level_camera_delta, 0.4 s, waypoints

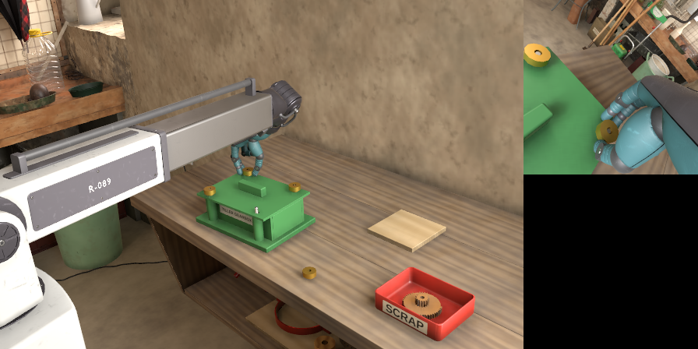R -83 642 1417, 0 100 0, -86 0 50, 26, tips 15 27 122, 24 68 123, 6 68 123, -9 31 78, -18 32 70. Base. Camera 743, -3 42 91, 100 7 0

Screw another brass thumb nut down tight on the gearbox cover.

R499500500500550500497t500504499i500495500m500497500r500500499l500500501
